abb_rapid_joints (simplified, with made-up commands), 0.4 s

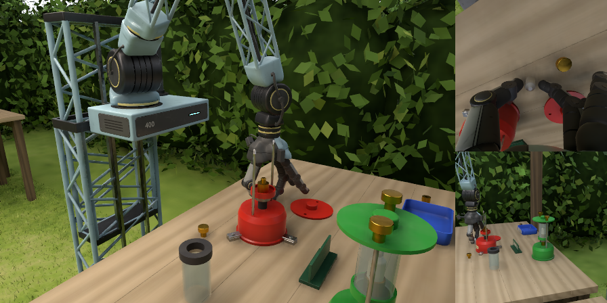R joints 16 37 27 134 -54 20 -3, 506 58 31, 0 0 -100, 48 88 0, 29, tips 0 -28 176, 30 118 163, 0 25 178, -30 116 165. Torso joints 569. Camera 876 -686 426, -53 79 -31, 83 56 0
MoveAbsJ [16.2,37.1,26.6,134.3,-54.4,19.7,-3.1], v10, fine, tool0;
g_MoveTo 29.3;
Set_thumb [0.0,-27.8,175.9];
Set_index [30.3,118.3,162.6];
Set_middle [0.0,24.8,178.0];
Set_ring [-30.3,115.8,164.6];
Set_torso [569.1];

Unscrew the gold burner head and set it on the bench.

MoveAbsJ [20.9,33.9,32.3,134.7,-49.2,23.5,-8.0], v100, fine, tool0;
g_MoveTo 33.5;
Set_thumb [0.0,-28.8,175.9];
Set_index [30.3,124.3,157.0];
Set_middle [0.0,27.0,177.9];
Set_ring [-30.3,122.8,158.4];
